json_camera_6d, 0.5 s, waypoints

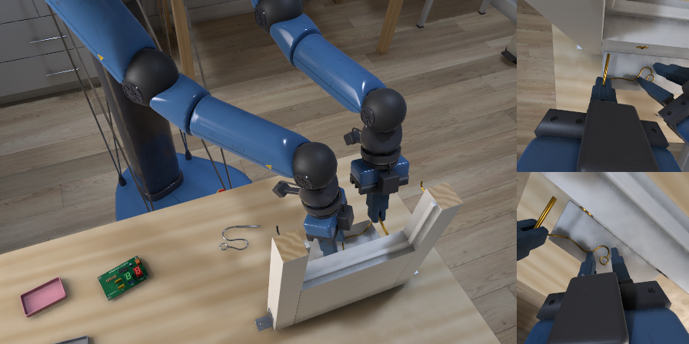R 147 142 820, 27 68 68, -38 72 -57, 31. L 234 82 833, 10 84 54, -97 21 -14, 3. Base. Camera 832, 1 -62 -79
{"right": {"position": [0.147, 0.142, 0.820], "rotation": [0.884, 0.106, -0.456, -0.383, 0.725, -0.573], "gripper": 0.031}, "left": {"position": [0.234, 0.082, 0.833], "rotation": [0.231, 0.506, -0.831, -0.968, 0.208, -0.142], "gripper": 0.003}, "base": [0.000, 0.000, 0.000]}

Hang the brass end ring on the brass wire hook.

{"right": {"position": [0.146, 0.143, 0.822], "rotation": [0.885, 0.110, -0.452, -0.382, 0.725, -0.573], "gripper": 0.009}, "left": {"position": [0.234, 0.082, 0.833], "rotation": [0.236, 0.504, -0.831, -0.966, 0.215, -0.144], "gripper": 0.000}, "base": [0.000, 0.000, 0.001]}
